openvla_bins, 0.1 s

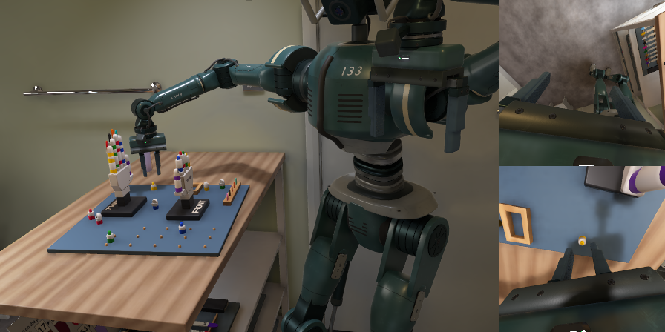R -317 19 1516, 7 95 31, -97 14 -21, 32. L 226 -44 647, 7 95 32, -58 -22 78, 110. Base. Camera 552, -7 -95 -32

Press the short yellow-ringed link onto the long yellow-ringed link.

128 130 129 129 127 128 74 128 128 128 128 128 128 255 128 128 128
